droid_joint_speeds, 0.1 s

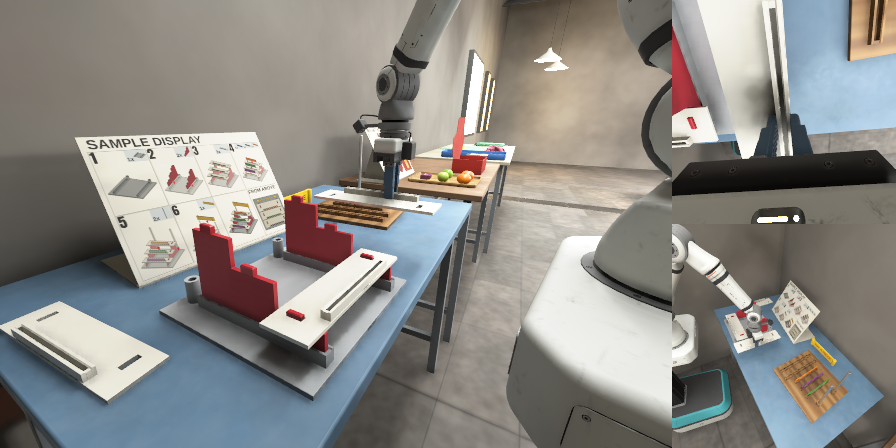R joints 19 27 117 -1 36 -29, 499 -151 944, 0 -1 -100, 19 -98 1, 15. Torso joints 535. Base. Camera 145 442 1100, 62 -71 -32, -75 -66 1

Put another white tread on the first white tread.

[-0.45, -0.32, 0.27, 0.00, 0.03, 1.61, 1.00, 0.000, 0.000, 0.000, 0.00]
